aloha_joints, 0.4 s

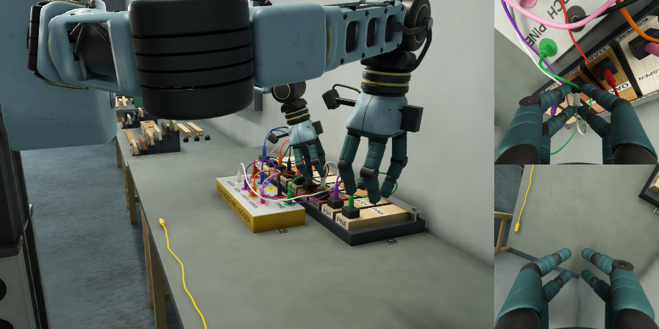R joints 79 75 -73 102 93 -96 3, 445 -363 228, -4 8 -100, 91 42 0, 14, tips 19 -15 131, 19 15 131, -19 15 131, -19 -15 131. L joints 84 23 -100 74 83 -59 -75, 592 50 117, 25 -21 -95, 64 77 0, 14, tips 19 15 131, 19 -15 131, -19 -9 130, -19 9 130. Torso joints 739. Base. Camera 95 -830 419, 32 91 -27, 94 -34 -2
[1.471, 0.393, -1.740, 1.300, 1.451, -1.025, -1.315, 0.12, 0.019, 0.015, 0.131, 0.019, -0.015, 0.131, -0.019, -0.009, 0.130, -0.019, 0.009, 0.130, 1.378, 1.301, -1.282, 1.788, 1.630, -1.677, 0.052, 0.12, 0.019, -0.015, 0.131, 0.019, 0.015, 0.131, -0.019, 0.015, 0.131, -0.019, -0.015, 0.131, 0.739, 0.000, 0.000, 0.000]

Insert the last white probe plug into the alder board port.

[1.465, 0.327, -1.729, 1.234, 1.455, -1.037, -1.317, 0.12, 0.019, 0.015, 0.132, 0.019, -0.015, 0.131, -0.022, 0.000, 0.126, -0.021, 0.000, 0.126, 1.378, 1.302, -1.281, 1.790, 1.630, -1.677, 0.053, 0.13, 0.019, -0.015, 0.132, 0.019, 0.015, 0.131, -0.019, 0.016, 0.131, -0.019, -0.015, 0.131, 0.739, 0.000, 0.000, 0.000]
